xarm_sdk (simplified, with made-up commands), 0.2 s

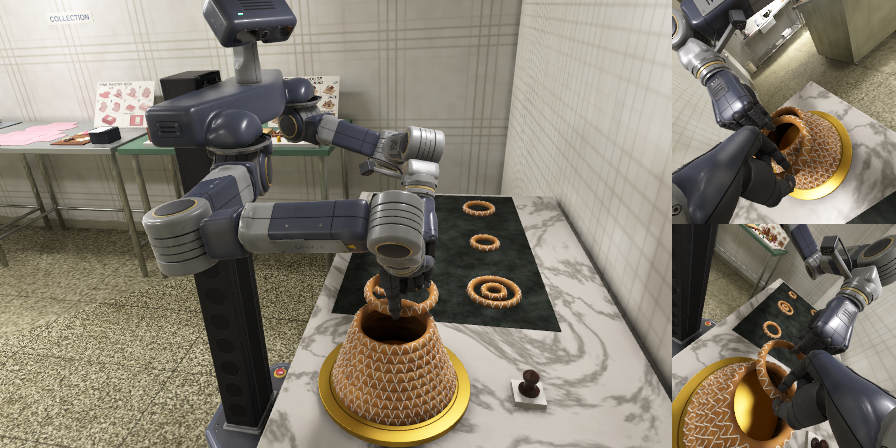R 409 -406 170, 0 1 -100, 5 100 1, 2, tips 15 35 124, 16 59 126, 7 45 65, -10 42 58, -22 41 53. L 415 -290 169, 0 1 -100, 5 100 1, 2, tips 15 -34 124, 16 -58 126, 7 -44 65, -10 -41 58, -21 -41 53. Base. Camera 461 -1017 617, -21 88 -43, 98 21 -5
right.set_servo_cartesian([409.4, -405.5, 169.9, 179.3, 0.2, 176.9])
right.set_gripper_position(17)
right.move_thumb(15.4, 35.0, 124.0)
right.move_index(16.2, 59.2, 126.2)
right.move_middle(6.9, 44.7, 65.4)
right.move_ring(-9.6, 41.9, 58.5)
right.move_little(-21.6, 41.0, 53.2)
left.set_servo_cartesian([414.5, -289.5, 168.7, 179.5, -0.3, 176.9])
left.set_gripper_position(16)
left.move_thumb(15.2, -34.3, 123.7)
left.move_index(15.7, -58.0, 125.8)
left.move_middle(6.5, -44.2, 65.5)
left.move_ring(-9.7, -41.3, 58.3)
left.move_little(-21.4, -40.7, 53.2)
base.move(0.0, 0.0, 0.0)

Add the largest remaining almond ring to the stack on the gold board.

right.set_servo_cartesian([402.2, -446.3, 167.8, 179.9, 0.0, 176.4])
right.set_gripper_position(5)
right.move_thumb(14.5, 39.1, 122.9)
right.move_index(17.5, 50.1, 123.4)
right.move_middle(6.9, 44.7, 65.2)
right.move_ring(-9.7, 42.1, 58.4)
right.move_little(-21.2, 40.2, 53.5)
left.set_servo_cartesian([409.6, -330.4, 167.8, 180.0, 0.0, 176.4])
left.set_gripper_position(0)
left.move_thumb(16.1, -38.6, 122.6)
left.move_index(16.6, -50.2, 123.5)
left.move_middle(6.5, -44.1, 65.2)
left.move_ring(-9.8, -41.5, 58.0)
left.move_little(-21.0, -40.7, 53.1)
base.move(0.0, 0.2, 0.0)
